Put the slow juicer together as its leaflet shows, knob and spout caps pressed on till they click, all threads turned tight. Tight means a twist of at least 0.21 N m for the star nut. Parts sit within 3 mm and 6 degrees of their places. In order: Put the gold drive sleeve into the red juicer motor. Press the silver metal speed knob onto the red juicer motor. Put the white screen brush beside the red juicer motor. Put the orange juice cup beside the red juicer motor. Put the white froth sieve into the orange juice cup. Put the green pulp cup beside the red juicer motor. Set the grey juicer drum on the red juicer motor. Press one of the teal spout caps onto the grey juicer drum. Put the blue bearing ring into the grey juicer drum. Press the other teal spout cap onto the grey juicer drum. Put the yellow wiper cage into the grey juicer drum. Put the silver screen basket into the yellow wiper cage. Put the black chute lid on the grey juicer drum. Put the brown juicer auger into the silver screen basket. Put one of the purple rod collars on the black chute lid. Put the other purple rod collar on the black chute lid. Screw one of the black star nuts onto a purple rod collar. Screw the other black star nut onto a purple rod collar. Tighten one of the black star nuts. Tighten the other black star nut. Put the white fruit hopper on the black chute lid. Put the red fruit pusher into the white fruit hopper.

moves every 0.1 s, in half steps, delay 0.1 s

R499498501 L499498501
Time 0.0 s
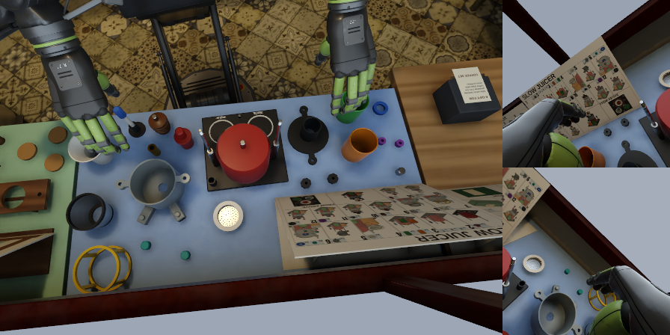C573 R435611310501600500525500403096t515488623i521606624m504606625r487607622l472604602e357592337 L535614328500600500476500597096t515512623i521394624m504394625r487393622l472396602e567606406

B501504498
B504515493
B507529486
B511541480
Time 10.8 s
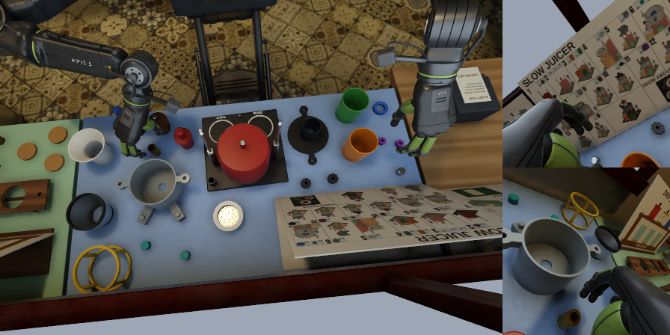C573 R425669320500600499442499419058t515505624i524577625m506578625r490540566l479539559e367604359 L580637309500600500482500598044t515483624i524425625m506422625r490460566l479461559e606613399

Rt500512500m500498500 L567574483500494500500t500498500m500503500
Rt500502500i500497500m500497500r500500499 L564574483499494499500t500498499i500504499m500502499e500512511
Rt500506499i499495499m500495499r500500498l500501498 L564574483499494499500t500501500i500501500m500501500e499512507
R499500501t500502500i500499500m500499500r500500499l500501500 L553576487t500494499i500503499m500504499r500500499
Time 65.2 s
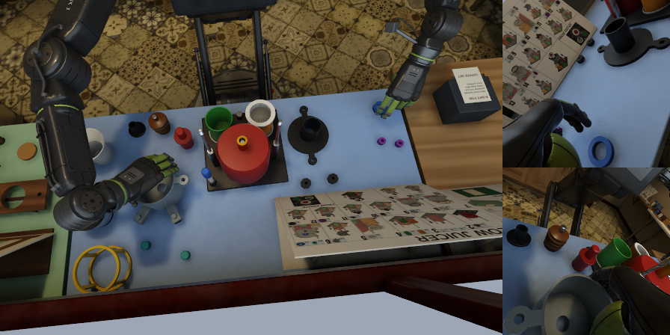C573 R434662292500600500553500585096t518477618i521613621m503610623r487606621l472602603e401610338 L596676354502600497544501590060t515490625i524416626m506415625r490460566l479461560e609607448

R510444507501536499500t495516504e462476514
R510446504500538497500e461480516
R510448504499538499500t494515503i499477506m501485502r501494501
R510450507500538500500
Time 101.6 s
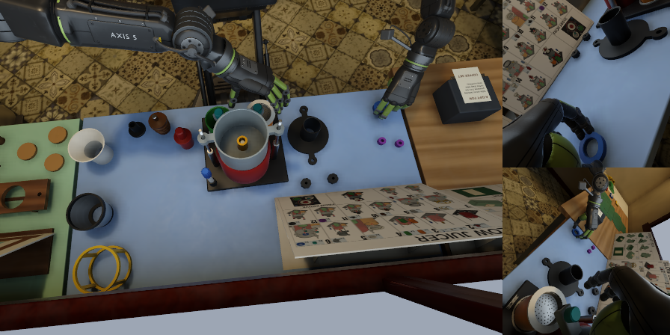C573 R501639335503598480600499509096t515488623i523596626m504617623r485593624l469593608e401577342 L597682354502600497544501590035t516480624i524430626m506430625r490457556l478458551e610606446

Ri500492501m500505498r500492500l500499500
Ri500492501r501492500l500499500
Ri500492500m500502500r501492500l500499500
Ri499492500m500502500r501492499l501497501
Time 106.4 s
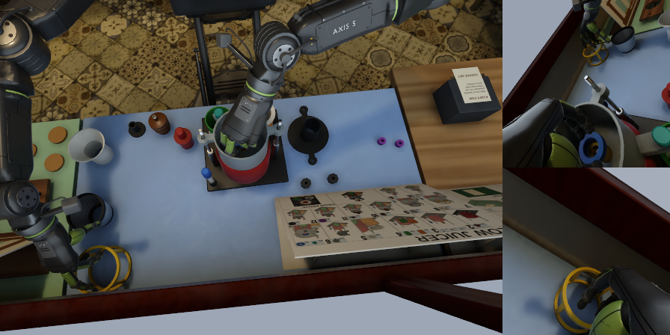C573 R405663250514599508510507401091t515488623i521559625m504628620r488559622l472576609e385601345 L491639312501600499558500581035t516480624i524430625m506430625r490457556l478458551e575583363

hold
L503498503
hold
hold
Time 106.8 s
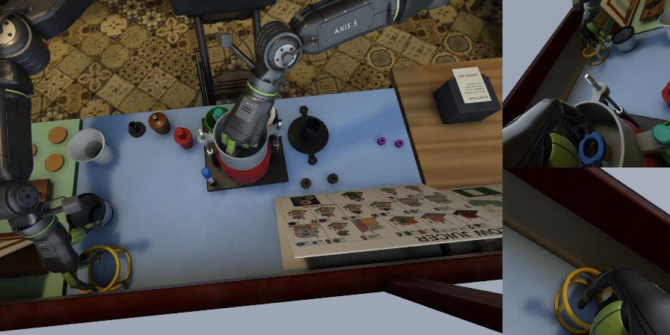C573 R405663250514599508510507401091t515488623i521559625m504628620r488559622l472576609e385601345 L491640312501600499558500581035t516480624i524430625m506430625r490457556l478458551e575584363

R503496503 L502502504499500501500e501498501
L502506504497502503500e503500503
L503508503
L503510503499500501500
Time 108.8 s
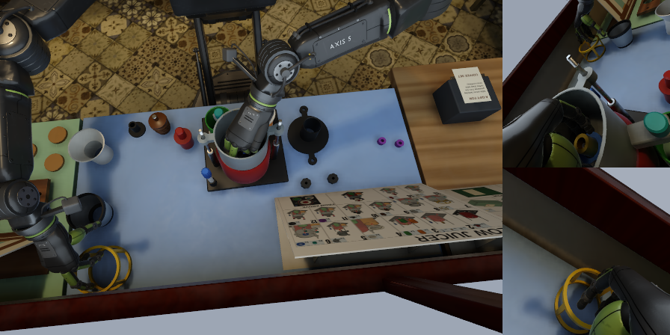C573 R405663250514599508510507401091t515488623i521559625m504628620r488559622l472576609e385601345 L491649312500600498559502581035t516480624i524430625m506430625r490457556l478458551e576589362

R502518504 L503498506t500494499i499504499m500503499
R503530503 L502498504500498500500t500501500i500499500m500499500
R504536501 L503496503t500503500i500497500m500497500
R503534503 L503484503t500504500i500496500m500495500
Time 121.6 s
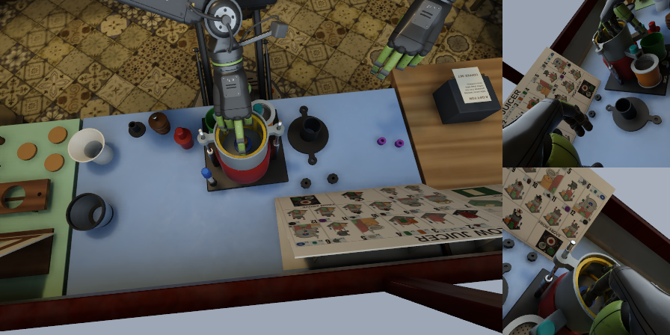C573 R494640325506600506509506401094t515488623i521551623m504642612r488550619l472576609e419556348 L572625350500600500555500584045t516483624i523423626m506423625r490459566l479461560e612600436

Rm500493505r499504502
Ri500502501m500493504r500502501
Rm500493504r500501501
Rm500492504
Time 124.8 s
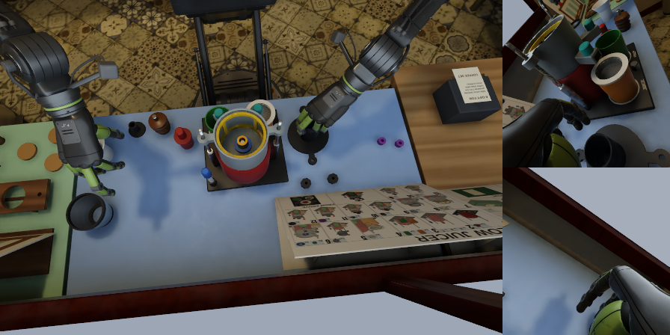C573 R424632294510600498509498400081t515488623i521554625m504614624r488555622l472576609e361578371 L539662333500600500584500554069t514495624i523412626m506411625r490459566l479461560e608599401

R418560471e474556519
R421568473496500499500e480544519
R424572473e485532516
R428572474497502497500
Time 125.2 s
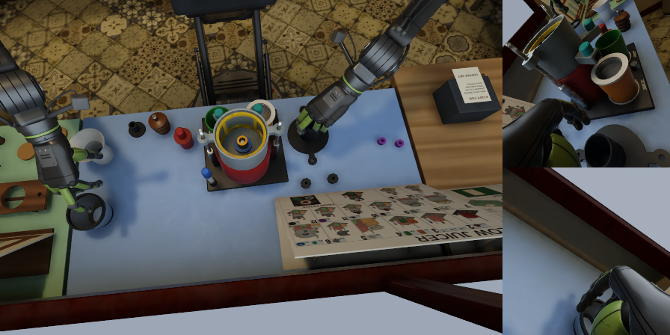C573 R406646287511599496509495401081t515488623i521554625m504614624r488555622l472576609e355589376 L539662333500600500584500554069t514495624i523412626m506411625r490459566l479461560e608599401

R431570477497502497500
R446554482496500499500
R463536487
R483514495
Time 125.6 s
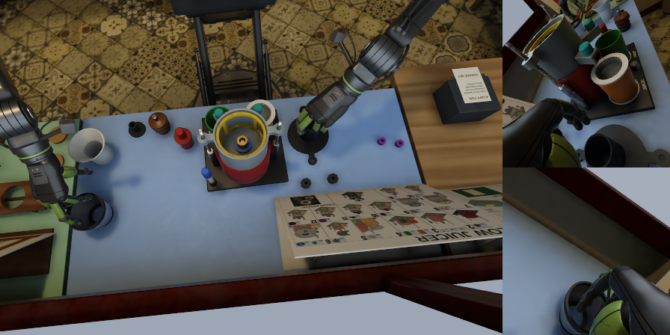C573 R393660282512599495509494401081t515488623i521554625m504614624r488555622l472576609e354594377 L539662333500600500584500554069t514495624i523412626m506411625r490459566l479461560e608599401

hold
R501496501
hold
hold
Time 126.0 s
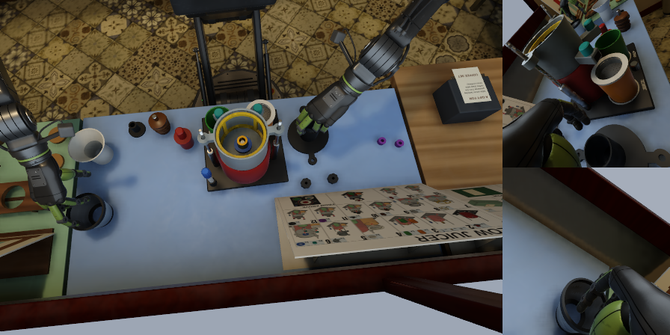C573 R392662282512599494509493401081t515488623i521554625m504614624r488555622l472576609e354595377 L539662333500600500584500554069t514495624i523412626m506411625r490459566l479461560e608599401

hold
R503498503
R506498503 L501500501
hold
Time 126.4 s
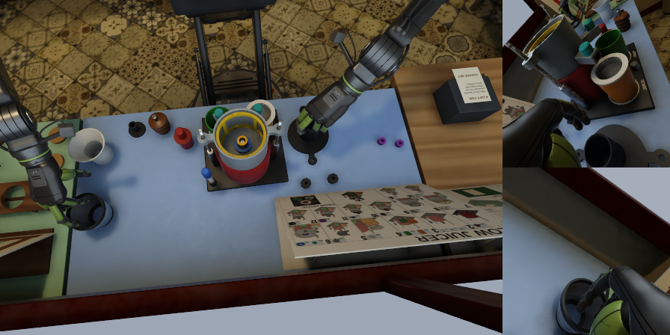C573 R392662282512599494509493401081t515488623i521554625m504614624r488555622l472576609e354595377 L539662333500600500584500554069t514495624i523412626m506411625r490459566l479461560e608599401

hold
hold
R500504503
R500514503
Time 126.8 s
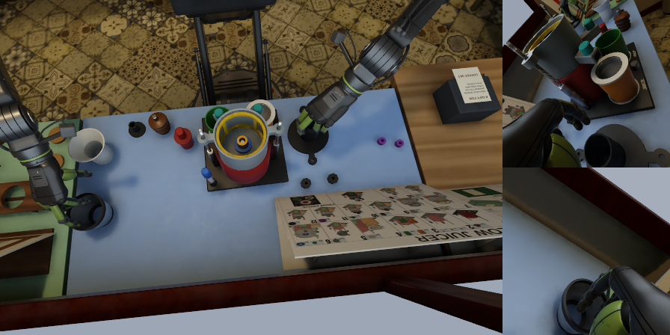C573 R392662282512599494509493401081t515488623i521554625m504614624r488555622l472576609e354595377 L539662333500600500584500554069t514495624i523412626m506411625r490459566l479461560e608599401

R500524503
R501530501
R501524501 L501498501
R500514503
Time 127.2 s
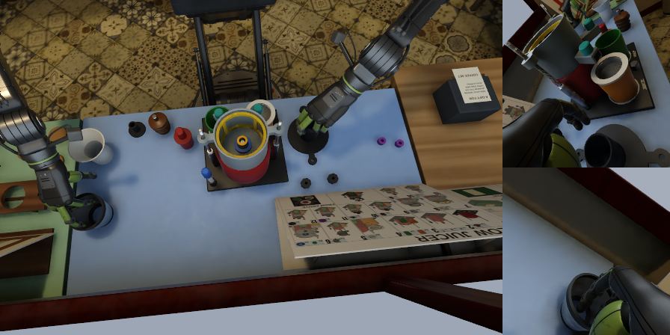C573 R392668282512599494509493401081t515488623i521554625m504614624r488555622l472576609e355596375 L539662333500600500584500554069t514495624i523412626m506411625r490459566l479461560e608599401

R500504503
hold
hold
Ri500495498m500508498r501492496
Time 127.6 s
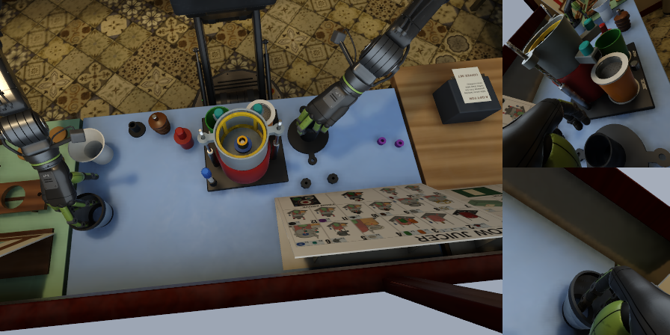C573 R392669282512599494509493401081t515488623i521554625m504614624r488555622l472576609e355597375 L539662333500600500584500554069t514495624i523412626m506411625r490459566l479461560e608599401

hold
Ri500496498r501493496
Ri500497498m500505499r501496496
Rm500507498r501495496
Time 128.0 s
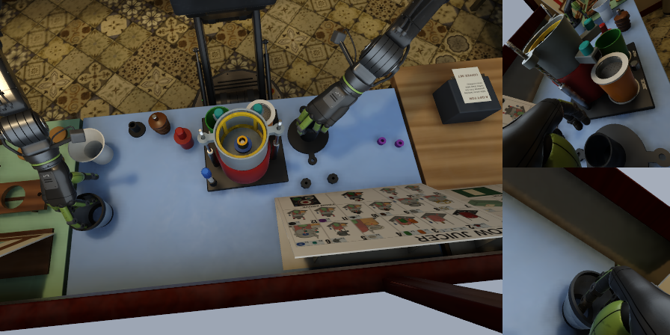C573 R392669282512599494509493401082t515488623i521550623m504619623r488549618l472576609e355597375 L539662333500600500584500554069t514495624i523412626m506411625r490459566l479461560e608599401

Ri500497498m499508497
Ri500496498m499511495
Ri500495497m499512494
Ri500494496m500512494
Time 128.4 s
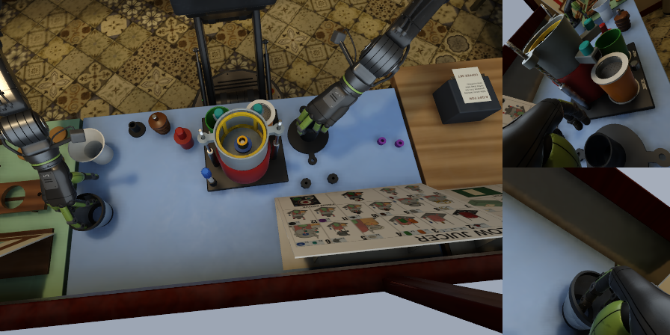C573 R392669282512599494509493401082t515488623i521549622m504620623r489548617l472576609e355597375 L539662333500600500584500554069t514495624i523412626m506411625r490459566l479461560e608599401

Ri499493496
Rm501512494
hold
R501496501
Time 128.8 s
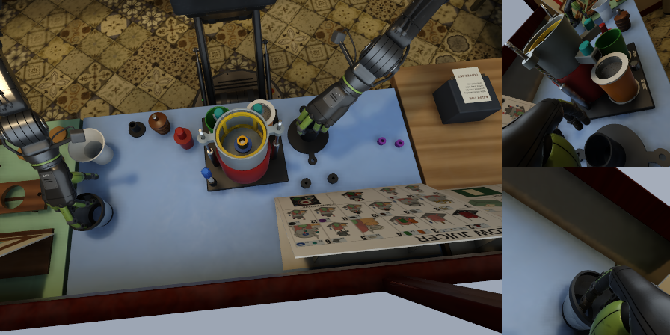C573 R392669282512599494509493401081t515488623i521548621m504619623r489548617l472576609e355597375 L539662333500600500584500554069t514495624i523412626m506411625r490459566l479461560e608599401

R501486501i500495498
R501470501
R504442501m499512495
R513420501r500495497
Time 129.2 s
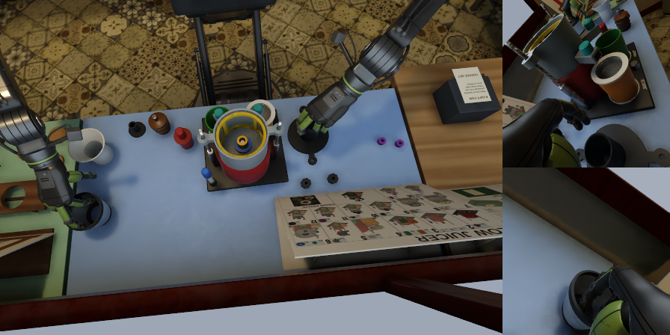C573 R392665282512599494508493401081t515488623i521549622m505619623r489548617l472576609e354596376 L539662333500600500584500554069t514495624i523412626m506411625r490459566l479461560e608599401

R535414497500494500500m498512494
R558420494500490500500
R576428491500488500500m499512494
R583430490499488501500
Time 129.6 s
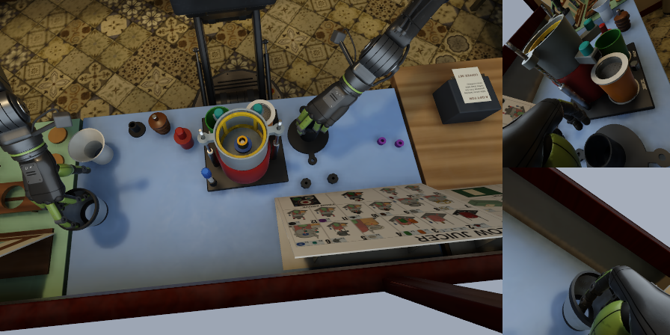C573 R401648281513599495513493401081t515488623i521549622m503619623r488548617l472576609e355593375 L539662333500600500584500554069t514495624i523412626m506411625r490459566l479461560e608599401

R586432490497488500500m501512494e530464465
R585434494499488499500m502512494
R586438504500486500500m503512494
R588444516500486500500m503512495
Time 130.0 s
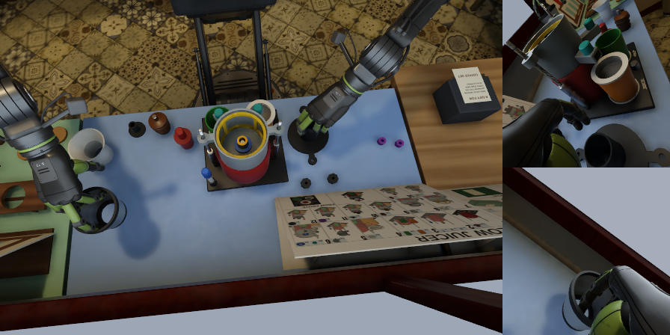C573 R420634279513599495522492403081t515488623i521548622m504619622r488548617l472576609e361586368 L539662333500600500584500554069t514495624i523412626m506411625r490459566l479461560e608599401

R590452529500486500500m502511495
R592454536499488499500m500511495e529466480
R592456539499488499500i500496498m498512495
R592456539500486500500m496511495r501495497
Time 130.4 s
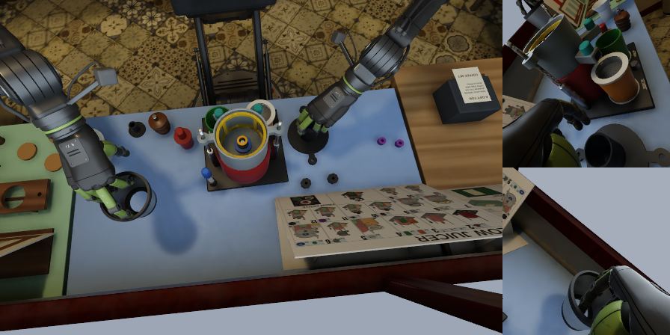C573 R440624285513599496532492405081t515488623i521548621m506619623r488548617l472576609e367579363 L539662333500600500584500554069t514495624i523412626m506411625r490459566l479461560e608599401

R591458538500486500500m495511495
R591458538499488499500e543466477
R591460540499488499500e546464480
R588462543500486500500m500512495e547466481
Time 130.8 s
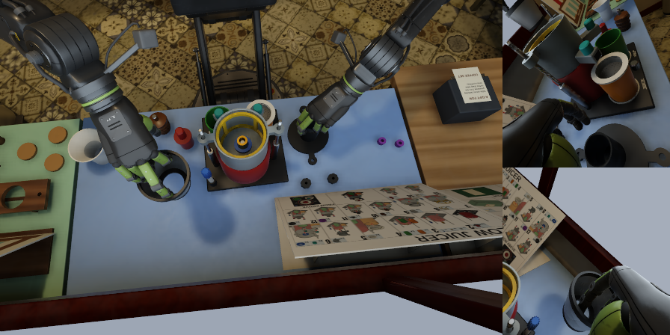C573 R460615293514599497541492409081t515488623i522549622m502618623r489547616l472576609e376572358 L539662333500600500584500554069t514495624i523412626m506411625r490459566l479461560e608599401

R580474555500486500500m503512495r500496498e540472486
R575486569499486499500m506512495
R568496579499488499500m507512495
R564502581500488500500m506512495
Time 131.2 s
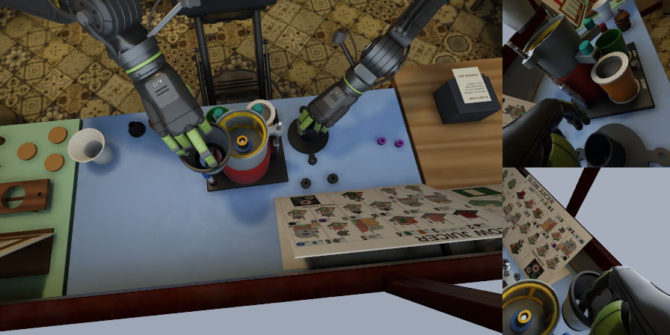C573 R478611306514599498550491414080t515488623i522548621m505618623r488547617l472576609e384566355 L539662333500600500584500554069t514495624i523412626m506411625r490459566l479461560e608599401

R555510573500488500500m503512495
R545516561500490500500i499497499m499512495r502494497e528484493
R525518537i499498499m494512495r502494496
R509516517500498497500m492512495
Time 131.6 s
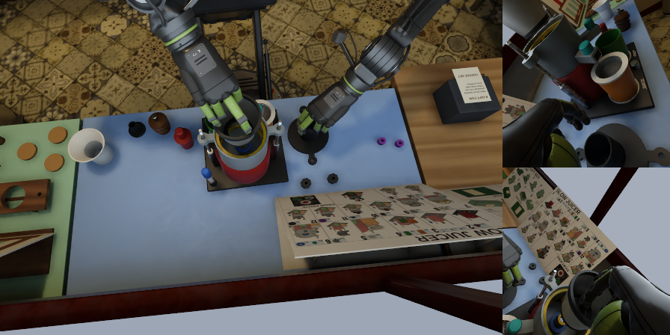C573 R489614320513599499556492418080t515488623i521547621m507618623r489548617l472576609e391562353 L539662333500600500584500554069t514495624i523412626m506411625r490459566l479461560e608599401

R499510504m492512494
R496502502i500496498m494512495r500496498
Rm498512494
Ri500494497m503512495
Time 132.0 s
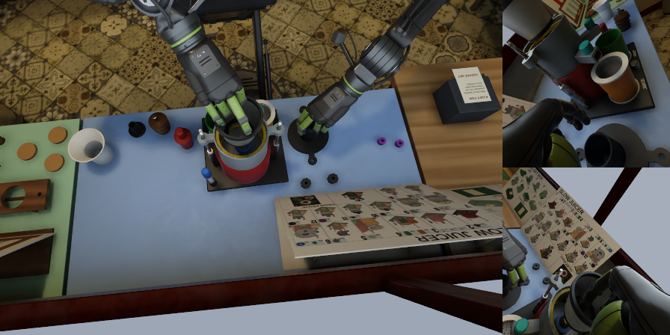C573 R490616321515599499557491418082t515488623i521549622m499619623r490547616l472576609e392563352 L539662333500600500584500554069t514495624i523412626m506411625r490459566l479461560e608599401

Ri499494497m508512495
Rm508512495
R496498502m508512494
R494498500
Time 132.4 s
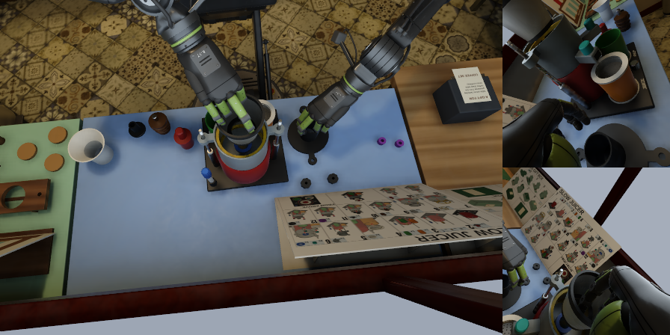C573 R490616321515599499557491418081t515488623i521548621m507619623r490548617l472576609e392563352 L539662333500600500584500554069t514495624i523412626m506411625r490459566l479461560e608599401

Ri500497498m501512494r500494497
Rm495512495
Rm492512495
Rm492511495r500494496
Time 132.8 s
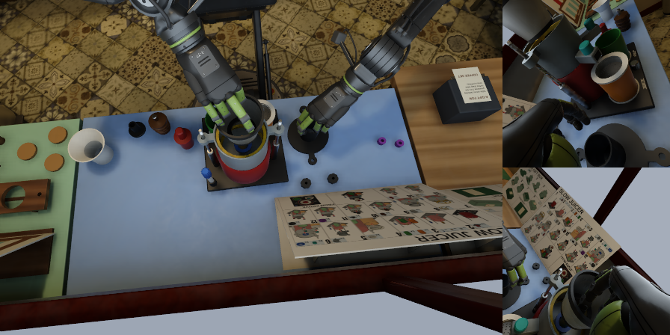C573 R489616321515599499557491418081t515488623i521548621m506619623r489548617l472576609e391563352 L539662333500600500584500554069t514495624i523412626m506411625r490459566l479461560e608599401

Ri499495498m492511494
Rm495511495r500495497
Rm500512495
Rm506512495
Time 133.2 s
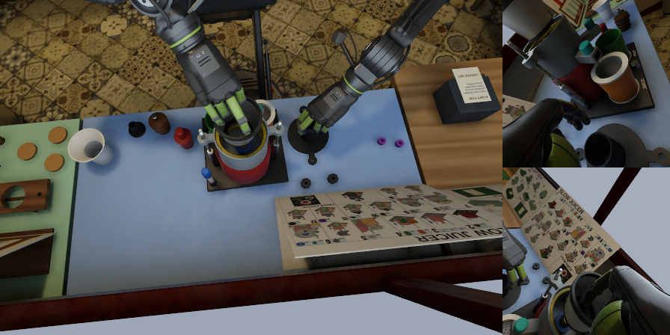C573 R489616321515599499557491418081t515488623i521549622m499618622r489546616l472576609e391563352 L539662333500600500584500554069t514495624i523412626m506411625r490459566l479461560e608599401

Rm508512495
Rm508512495
Rm508512495
R497498503i500497498m505512494
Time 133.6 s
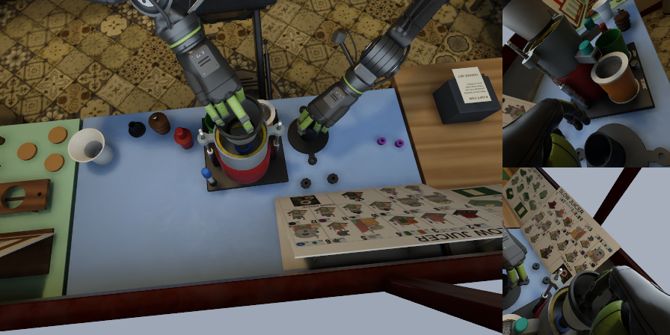C573 R489616321515599499557491418080t515488623i521547621m507619623r489548617l472576609e391563352 L539662333500600500584500554069t514495624i523412626m506411625r490459566l479461560e608599401

R496504502499500501500i500498499m501512495r501494496
R496512499500500503500m495512495
R497530500500500503500m492512495r501493496
R497546500m492512494
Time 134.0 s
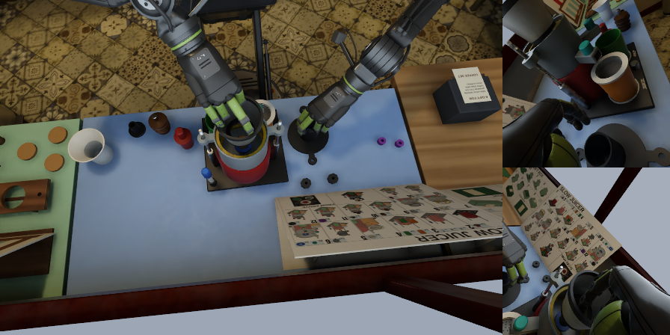C573 R489619321513599499557492418081t515488623i521548621m506619623r489548616l472576609e392563352 L539662333500600500584500554069t514495624i523412626m506411625r490459566l479461560e608599401

R497556500499500501500i499496498m492511494
R499556501m496512494r500495497e508520486
R497546503m501512495
R497534503i500495497m507512495r500497498
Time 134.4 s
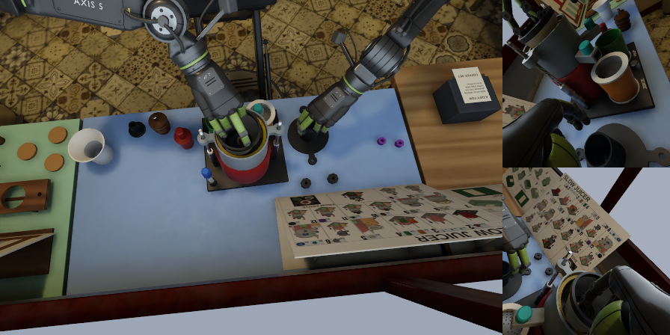C573 R489631321512599499557492418081t515488623i521549622m499618622r489546616l472576609e393568349 L539662333500600500584500554069t514495624i523412626m506411625r490459566l479461560e608599401

R496524502500496500500m508512495r501496498
R496516502500492500500m508512495r501495497
R493514499500484500500i499497499m507511495
R491514498500476500500i499497499m504512495
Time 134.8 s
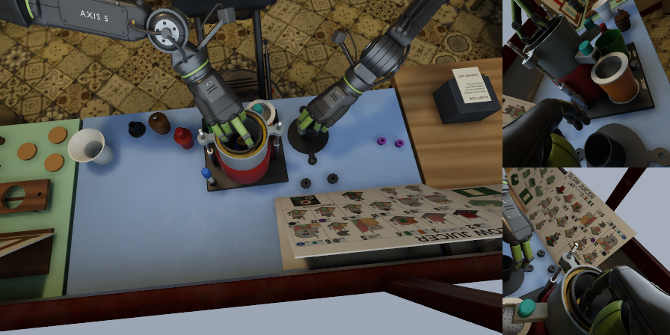C573 R489635321513599498560491421080t515488623i522547621m507618623r488547617l472576609e393571347 L539662333500600500584500554069t514495624i523412626m506411625r490459566l479461560e608599401

R493506496500478500500m500512495
R493500499501484499500i500498499m495512495
R494500503501492499500m492512495r501493496
Rm492512495
